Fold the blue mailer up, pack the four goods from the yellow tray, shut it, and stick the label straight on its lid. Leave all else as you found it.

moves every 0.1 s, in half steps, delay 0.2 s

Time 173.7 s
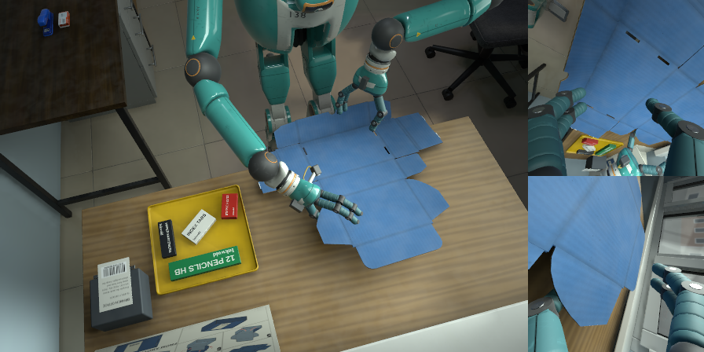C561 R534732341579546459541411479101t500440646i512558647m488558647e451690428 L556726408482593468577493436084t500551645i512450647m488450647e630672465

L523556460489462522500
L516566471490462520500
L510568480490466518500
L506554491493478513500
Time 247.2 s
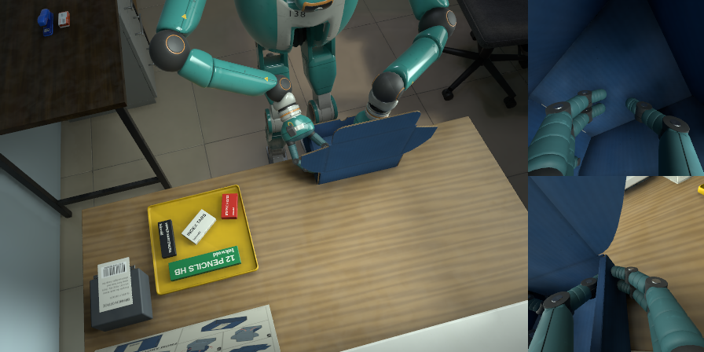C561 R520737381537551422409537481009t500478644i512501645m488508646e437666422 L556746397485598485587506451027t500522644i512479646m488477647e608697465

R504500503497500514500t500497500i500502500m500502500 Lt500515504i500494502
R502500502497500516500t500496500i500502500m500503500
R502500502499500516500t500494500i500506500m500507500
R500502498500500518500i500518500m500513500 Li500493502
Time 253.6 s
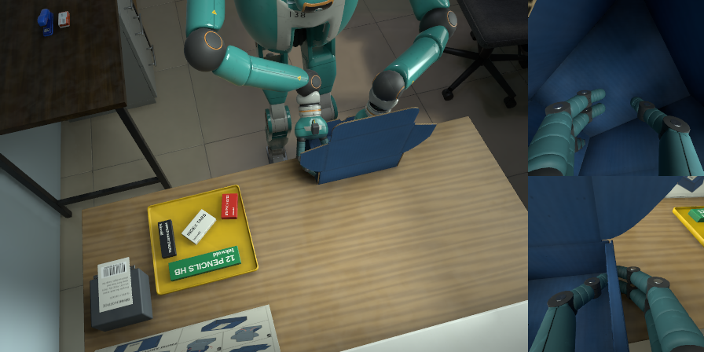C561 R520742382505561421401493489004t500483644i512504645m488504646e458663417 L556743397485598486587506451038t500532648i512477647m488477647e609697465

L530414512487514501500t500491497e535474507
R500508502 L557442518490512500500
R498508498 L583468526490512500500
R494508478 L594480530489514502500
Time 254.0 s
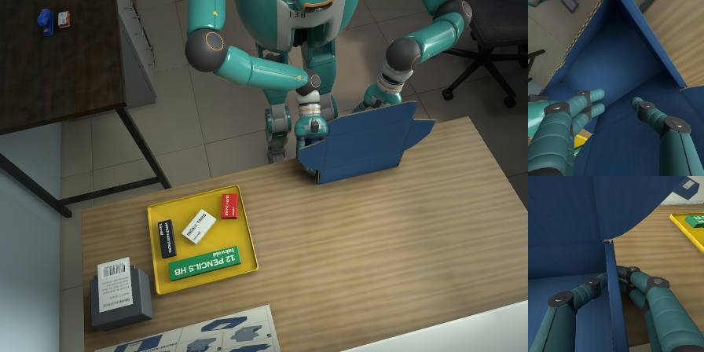C561 R520740382505557418401493489004t500483644i512504645m488504646e459663417 L561719399482596477581501441034t500527646i512476647m488476647e619689466

R491508457 L594482530487514501500
R486508440 L593484532488514499500
R484510429 L593484534490512500500
R482510423 L591484535490512500500e555490581
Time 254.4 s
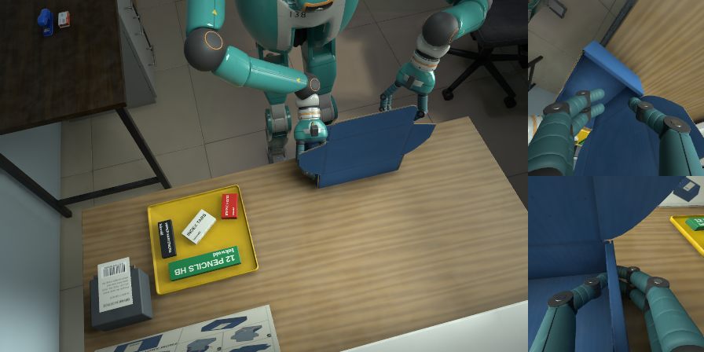C561 R520740377505557418401493489004t500483644i512504645m488504646e458662417 L578714404479593471576497435033t500526646i512476647m488476647e632687476

R482510421 L590486539488514499500e549490586
R482508421496498499500 L589486541488514499500e547484590
R483508425 L586486540490512500500e537482585
R485508436 L550490523494506501500e520488551
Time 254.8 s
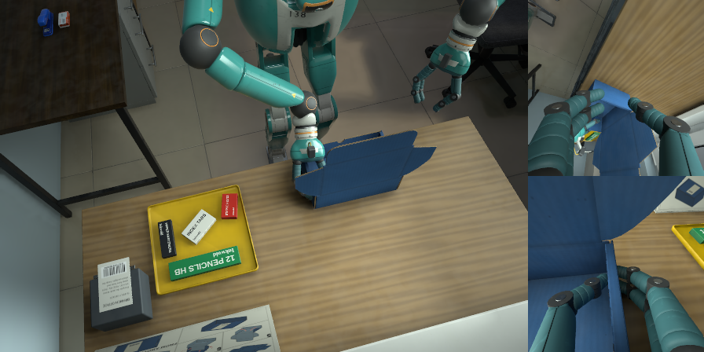C561 R516741359505558419401493489004t500483644i512504645m488504646e456660417 L601709414475590464567489427033t500526646i512476647m488476647e647683499

R487508446t500514494i500490495m500489495 L515498505
R491510467t500505498i500496498m500496498
R497508487t500499500i500501500m500501500 L500504498
Rt500498500i500502500m500502500 L500504500
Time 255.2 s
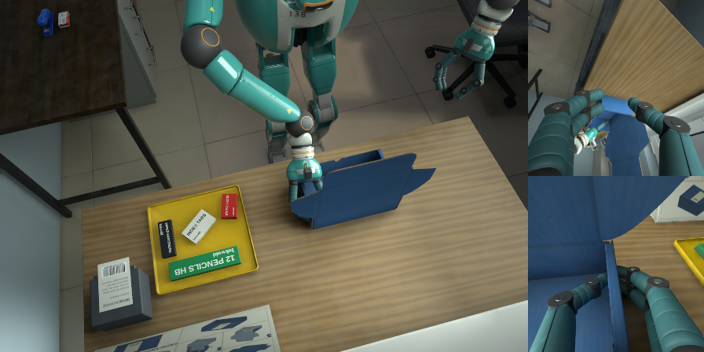C561 R513741348505558419401493489004t500483644i512504645m488504646e457660417 L610706418473588461564486425033t500526646i512476647m488476647e650681506

Rt500497500i500503500m500503500
Rt500496500i500504500m500504500
Rt500490500i500515500m500516500
Rt500492501i500515501
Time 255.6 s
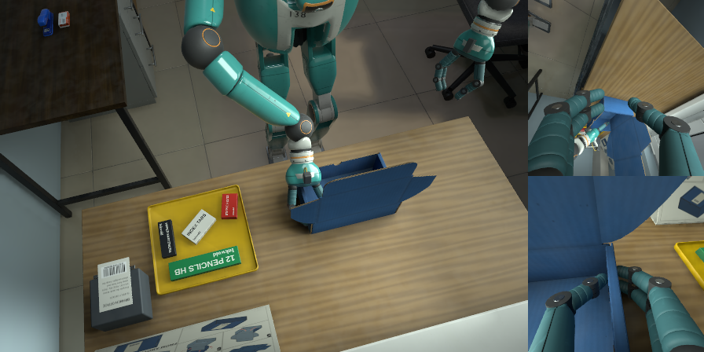C561 R513741346505558419401493489009t500480644i512506646m488506646e457660417 L610707418473588461564487425033t500526646i512476647m488476647e650681506

Rt500496501m500513500
Rt500501501
R498504502498500498500t500498500i500508500m500508500
R498484510505504487500t500494500i500512500m500511500
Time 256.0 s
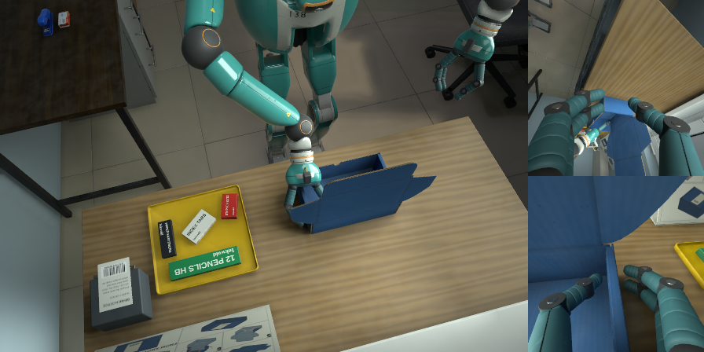C561 R513741346505558418401493489031t500472645i512520646m488520646e457660417 L610707418473588461564487425033t500526646i512476647m488476647e650681506

R497460516511512476500t500493500
R499444516514514470500
R498446520517514469500
R491450523517514469500
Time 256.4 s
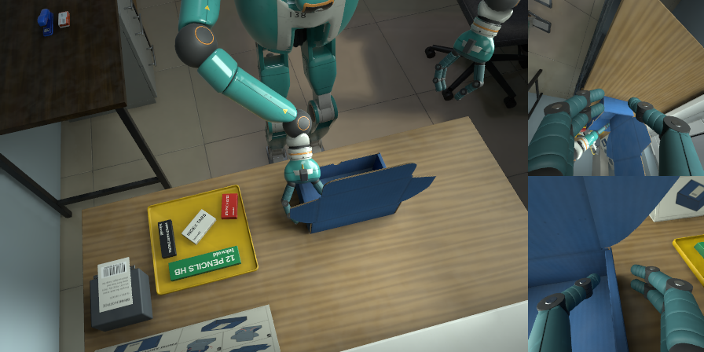C561 R513735348507562422400505495047t500467645i512531646m488531646e451655417 L610707418473588461564487425033t500526646i512476647m488476647e650681506

R484454525516516471500
R476460528519516469500
R467468530519514469500
R460474533518514471500
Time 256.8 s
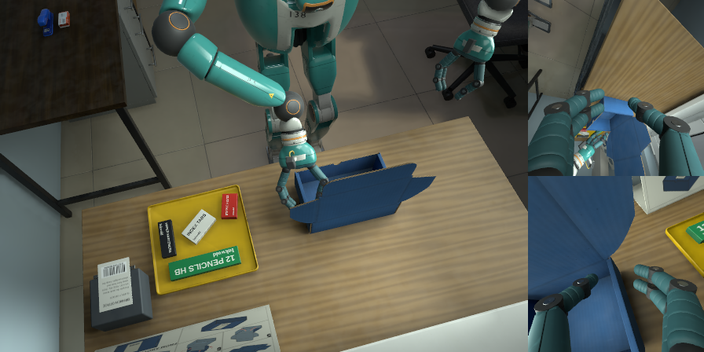C561 R511725353513568428404526506050t500466645i512533646m488533646e442649418 L610707418473588462564487425033t500526646i512476647m488476647e650681506

R458480534518514471500
R456480534517514469500
R456480534517514469500
R458480532518514471500
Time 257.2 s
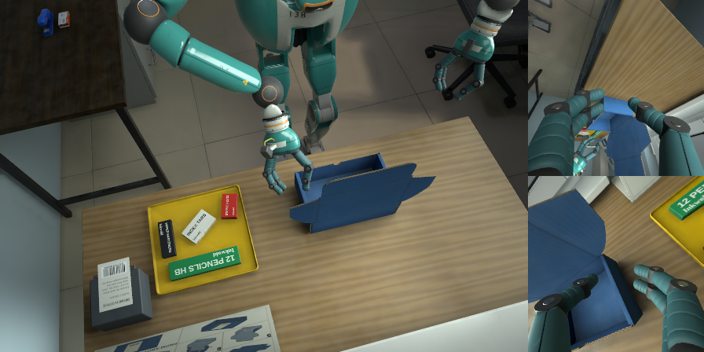C561 R503719360522573435413545521050t500466645i512533646m488533646e428644423 L610707418473588462564487425033t500526646i512476647m488476647e650681506

R458480532518516471500
R458480534519516469500
R458482532516514471500
R475490519510508484500
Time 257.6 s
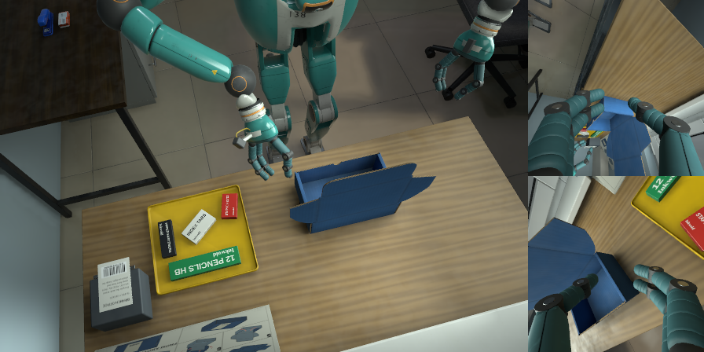C561 R493713368533575442431561539050t500466645i512533646m488533646e410640434 L610707418473588462564487425033t500526646i512476647m488476647e650681506

hold
hold
R500500498
B500499500
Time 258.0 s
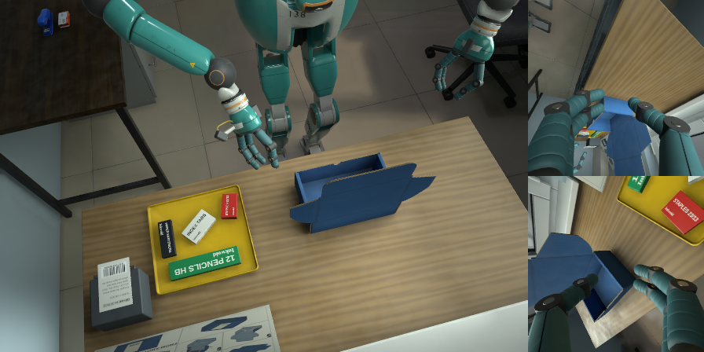C561 R489711372538574445440565546050t500466645i512533646m488533646e406639437 L610707418473588462564487425033t500526646i512476647m488476647e650681506

B505495500
B513489500
B522481500
B529475500
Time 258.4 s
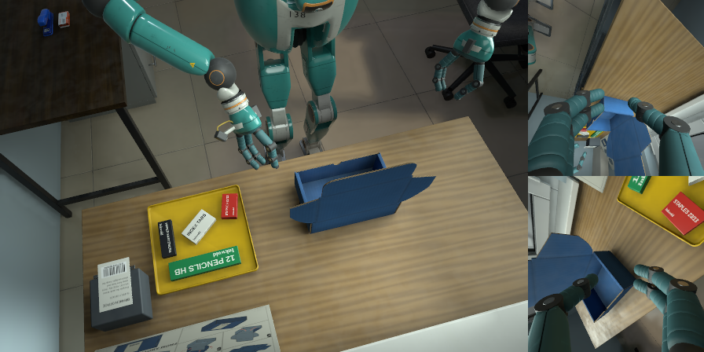C561 R488711371538574445440565546050t500466645i512533646m488533646e404639434 L609706417473588461564486425033t500526646i512476647m488476647e648681503

B534470500
B536468501
R500500500500500498500 B535469501
B531473500
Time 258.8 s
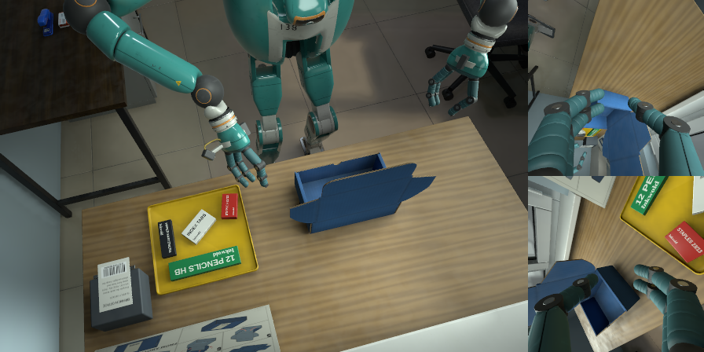C561 R479711355538574445440565546050t500466645i512533646m488533646e395639418 L600707401473588462564487425033t500526646i512476647m488476647e639681487

B525479500
B517485500
B508493500
hold
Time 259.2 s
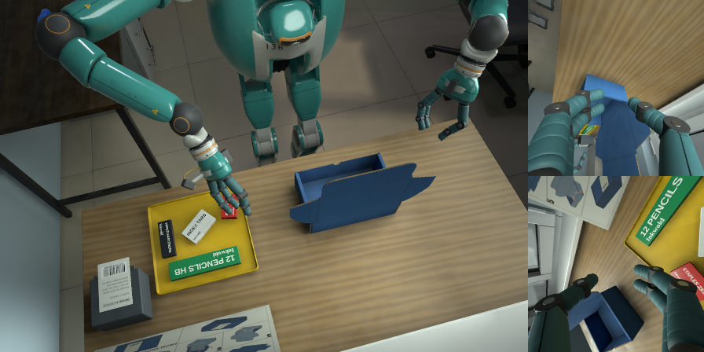C561 R472711341539574445441566547050t500466645i512533646m488533646e389639407 L593707387474589462564487425033t500526646i512476647m488476647e632681475

hold
hold
hold
hold
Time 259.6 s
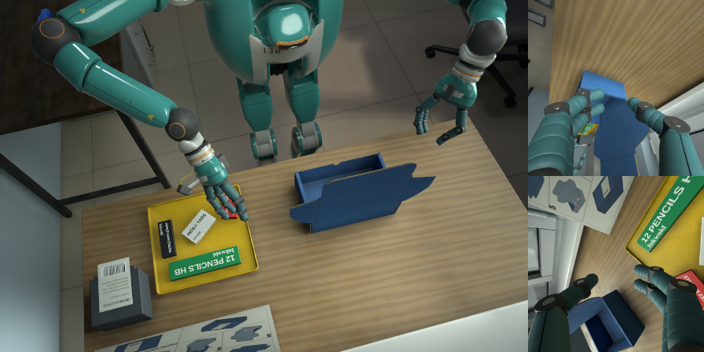C561 R471711339539574445440566546050t500466645i512533646m488533646e388639404 L592707385473588462564487425033t500526646i512476647m488476647e631681473

hold
hold
hold
E489495
E468484
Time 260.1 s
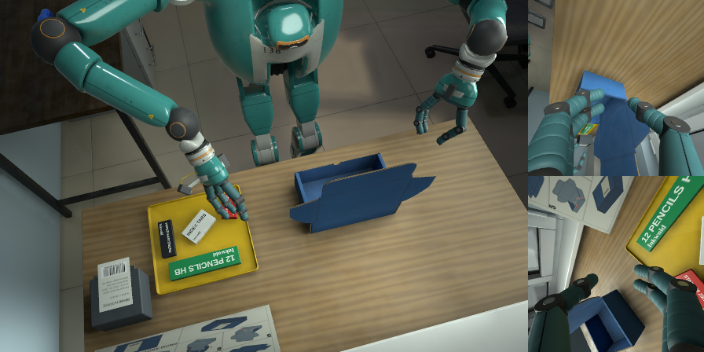C561 R471711339539574445440566546050t500466645i512533646m488533646e388639404 L592707385473588462564487425033t500526646i512476647m488476647e631681473

E446475
E441472
E456480
hold
